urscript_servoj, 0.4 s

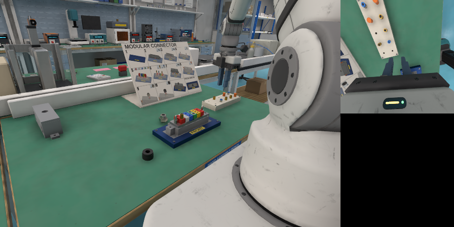R joints 46 42 90 1 47 53, 472 -429 127, 1 0 -100, -99 17 -1, 22. Torso joints 529. Base. Camera 26 275 346, 67 -61 -42, -66 -75 4
servoj([0.8084, 0.7309, 1.5787, 0.0091, 0.8290, 0.9228])
rq_move(205)
set_torso([0.529])
set_base([0.000, 0.000, 0.0000])

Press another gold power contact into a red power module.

servoj([0.8865, 0.9246, 1.2065, 0.0071, 1.0048, 0.8477])
